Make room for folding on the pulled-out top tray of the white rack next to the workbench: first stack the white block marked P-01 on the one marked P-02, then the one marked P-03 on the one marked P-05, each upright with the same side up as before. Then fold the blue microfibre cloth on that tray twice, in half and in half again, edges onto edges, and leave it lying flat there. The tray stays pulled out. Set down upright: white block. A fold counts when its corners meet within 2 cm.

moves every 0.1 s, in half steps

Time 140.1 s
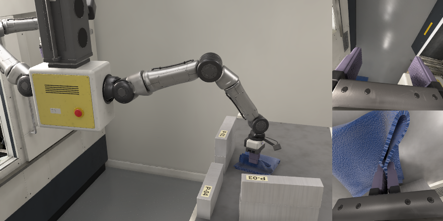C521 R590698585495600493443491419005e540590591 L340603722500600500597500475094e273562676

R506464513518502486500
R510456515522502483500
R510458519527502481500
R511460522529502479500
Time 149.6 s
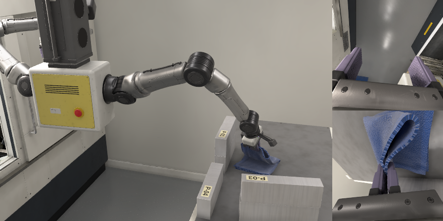C521 R592686592530587539447550431005e525585559 L340603722500600500597500475094e272562676

R484526482518502486500
R486528484516502488500
R488528486513500490500
R489526489513500490500
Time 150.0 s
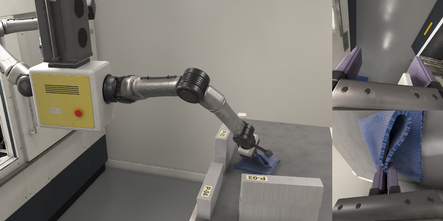C521 R589692588538579549451562438005e519596545 L340603722500600500597500475094e272562676

R491524489511500489500
R493524491509500491500
R495524493509502491500
R493524493511502491500
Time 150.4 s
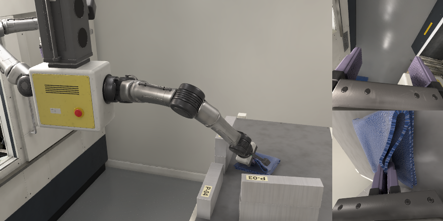C521 R588697586543572554455570444005e513608537 L340603722500600500597500475094e272562676

R493524491511500491500
R495522491509500493500
R497514496
R498504500502500498500
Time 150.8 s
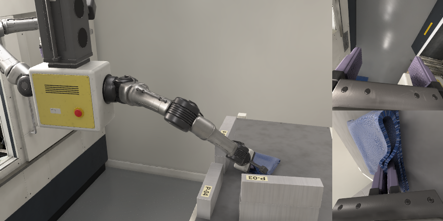C521 R586702585547566558458575448005e508617533 L340603722500600500597500475094e273562676

hold
hold
hold
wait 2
R500498500
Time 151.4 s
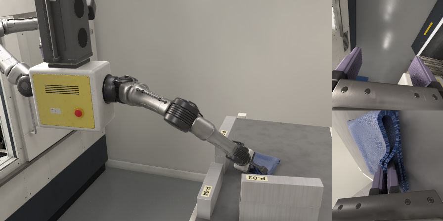C521 R586702585547566559459575448005e508618533 L340603722500600500597500475094e273562676

hold
hold
hold
R504494502500500500512
R505490507500500500525
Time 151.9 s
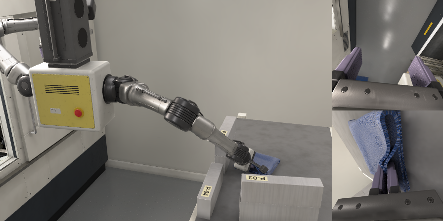C521 R587701585547566559459575448005e508617533 L340603722500600500597500475094e273562676

R505490507
R505490507
hold
hold
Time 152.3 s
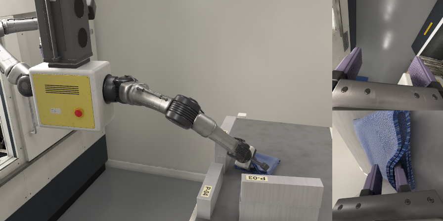C521 R588699586547566559459575448030e509615534 L340603722500600500597500475094e273562676

hold
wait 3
R500500500500500500470
hold
hold
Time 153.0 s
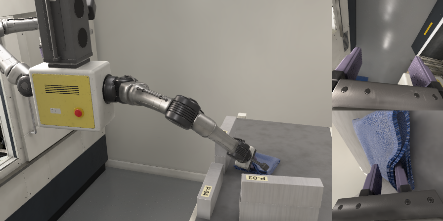C521 R588699586547566559459575448023e509615534 L340603722500600500597500475094e273562676

hold
hold
hold
hold
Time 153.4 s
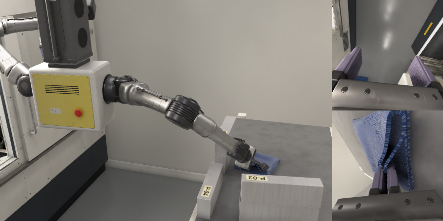C521 R588699586547566559459575448005e509615534 L340603722500600500597500475094e273562676

hold
R497502494498498502500
R492508481496498503500
R488512466491496507500
R484508456484494512500
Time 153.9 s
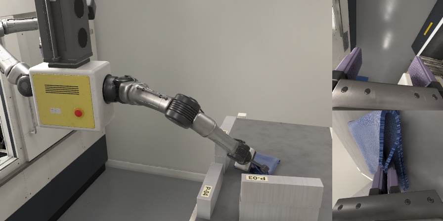C521 R586701582544569557458572445005e509614534 L340603722500600500597500475094e273562676

R482502451482492514500
R482500449480492514500
R482502451482492514500
R482500453482492512500
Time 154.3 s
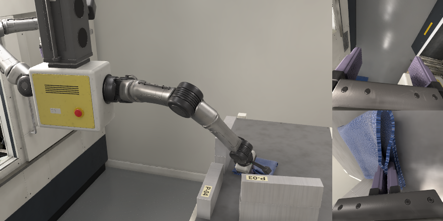C521 R582701571533580549455560434005e512604537 L340603722500600500597500475094e273562676

R482500453485492510500
R484500456485494510500
R485500458487494510500
R485500460487494508500
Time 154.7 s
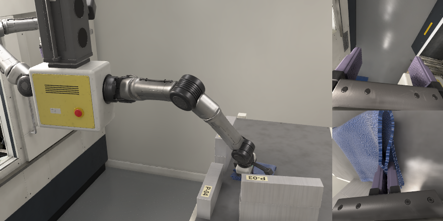C521 R579701562525587542454548425005e514599540 L340603722500600500597500475094e273562676

R488500468489494507500
R494500485
hold
hold
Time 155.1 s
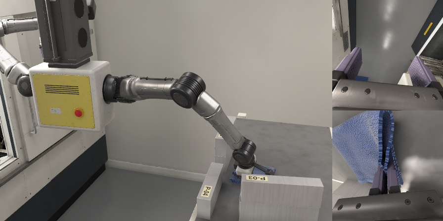C521 R577701557522590538455544422005e514597541 L340603722500600500597500475094e273562676

hold
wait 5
Re491506491
Re484514482
Re482518480
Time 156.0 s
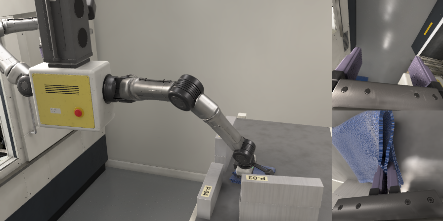C521 R577701557522590538455544422005e512599539 L340603722500600500597500475094e272562676

R500502500e478520479
Re480524479
R500498502e478518481
R505478511498500502500e494492497
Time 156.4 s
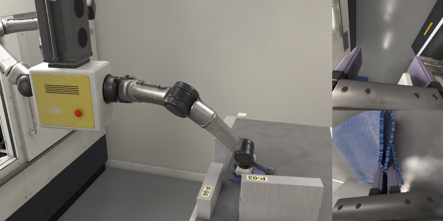C521 R577701558522590538455544422005e508603534 L340603722500600500597500475094e273562676

R511454522494498503500e510460515
R520436533491496505500e520438531
R521432541491496505500
R524432547489496507500
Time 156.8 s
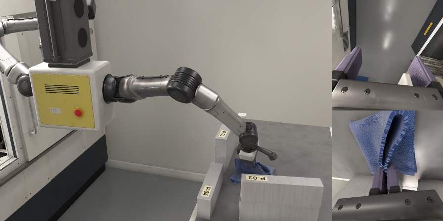C521 R581687565518593532455537419005e511592540 L340603722500600500597500475094e272562676

R526436552487494508500
R529442556485494508500
R531446558485496508500
R532454563483498510500
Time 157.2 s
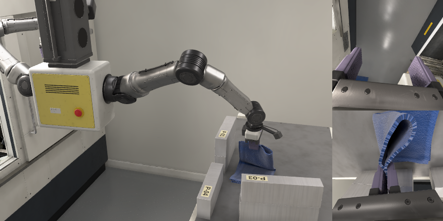C521 R588674578511597522456525414005e518580553 L340603722500600500597500475094e273562676

R534462565480500512500
R536480569478500511500
R537500571476500511500e551512577
R535522571478500511500
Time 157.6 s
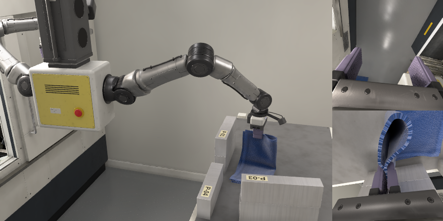C521 R595671593503600505455506411005e528577570 L340603722500600500597500475094e273562676

R534536567478500511500
R532546563479500509500
R531554558481498510500
R529558554483498510500
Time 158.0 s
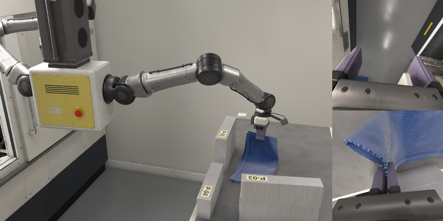C521 R602682607495599490456489411005e539590585 L340603722500600500597500475094e273562676

R528558552485500508500
R524556547487500506500
R521552541489500505500
R520548535492500503500
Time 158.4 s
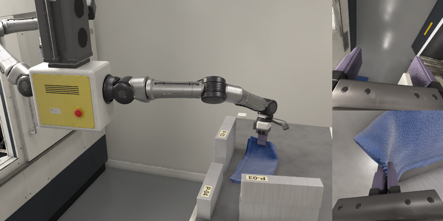C521 R607694616490598481456478413005e544614591 L340603722500600500597500475094e273562676

R519544529492500501500
R515540528494500501500
R515534528494500501500
R509522521496498501500
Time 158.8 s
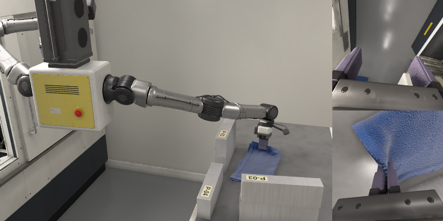C521 R610703622488596477456474414005e543637599 L340603722500600500597500475094e273562676

R502508512
hold
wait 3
R500498500500500500537
hold
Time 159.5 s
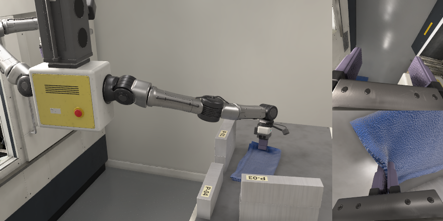C521 R610703623488596476457474414005e543639601 L340603722500600500597500475094e273562676

hold
hold
hold
hold
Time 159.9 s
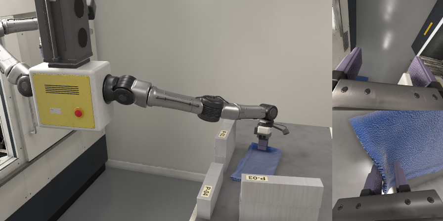C521 R610703623488596476457474414030e543639601 L340603722500600500597500475094e273562676

hold
hold
R502492500
R502472500504500497500
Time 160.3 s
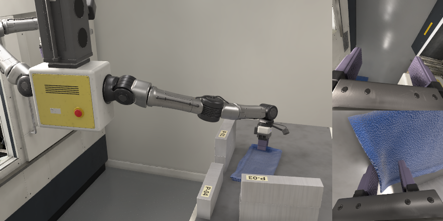C521 R610702623488596476457473414042e543639601 L340603722500600500597500475094e273562676

R499454492509498495500
R491452477511498495500
R481460471511498495500e503370458 Le498500500
R469470456508498497500e499350480
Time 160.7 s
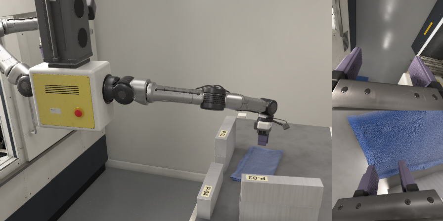C521 R608694620492598482458481411042e544621591 L340603722500600500597500475094e272562676

R461478428508502497500e487346490
R457486414508502497500
R455488414508502497500
R453492409508502497500
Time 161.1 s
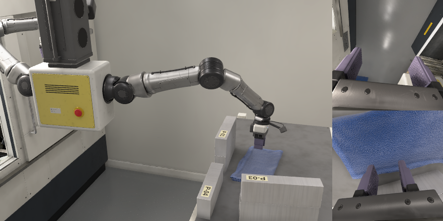C521 R599690603495599489456488411042e541594588 L340603722500600500597500475094e272562676

R455500410508500497500
R455510412506500497500
R457514412506500497500
R457516412506500497500
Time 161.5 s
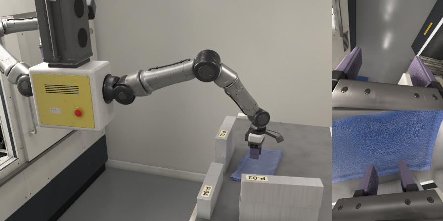C521 R590691583497600495456494410042e536585579 L340603722500600500597500475094e272562676

R457518412506500497500
R462516421504500497500
R470512438504500499500
R481508459
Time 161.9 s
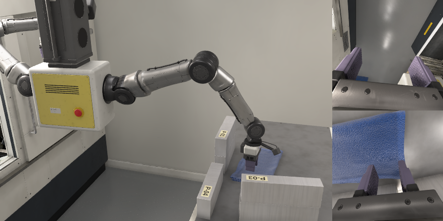C521 R582695566500600500456500410042e531584570 L340603722500600500597500475094e272562676

R490504483
hold
hold
hold
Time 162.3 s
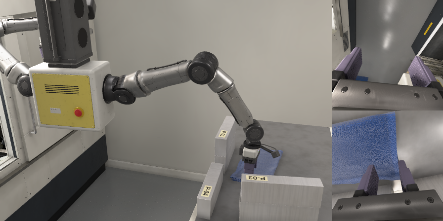C521 R581695564499600500456500410042e531584569 L340603722500600500597500475094e272562676

R502518500500500498497
R502534500500500498497
R500540500
R502536498
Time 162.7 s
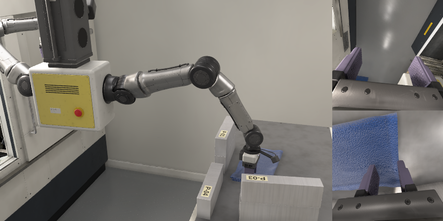C521 R581702564500600500456500410039e533589569 L340603722500600500597500475094e272562676

R502532500
R500526500
R500516500
hold
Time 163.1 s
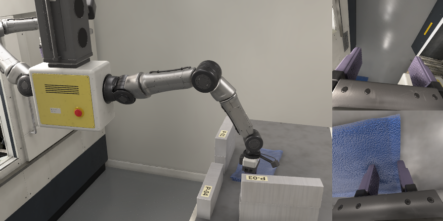C521 R581706564500600500456500410039e534593570 L340603722500600500597500475094e272562676

hold
R498502500500500500490
R498502500500500500490
R498504500500500502490
R498504500500500502490
R500504502500500500490
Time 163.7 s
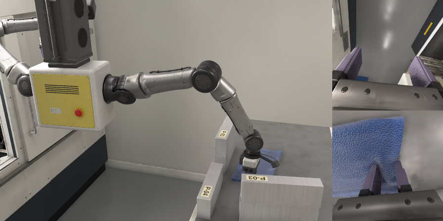C521 R581706563500600500456500410029e534593570 L340603722500600500597500475094e272562676

R500502502500500500490
R498502502500500500490
R498504500500500500490
R498504500500500500490
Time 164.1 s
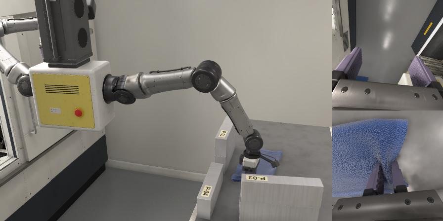C521 R581706564500600500456500410015e534593569 L340603722500600500597500475094e272562676

R498504500500498500492
R498504500500498502495
R498502500500500502495
hold
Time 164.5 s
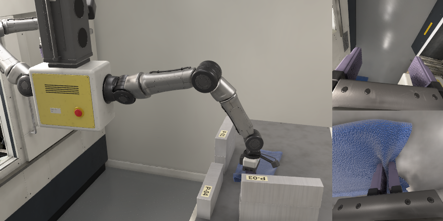C521 R581706564500600500456500410008e534593569 L340603722500600500597500475094e272562676

hold
R499492504
R503468510498500502500e494476503
R508452515496500501500e491466505
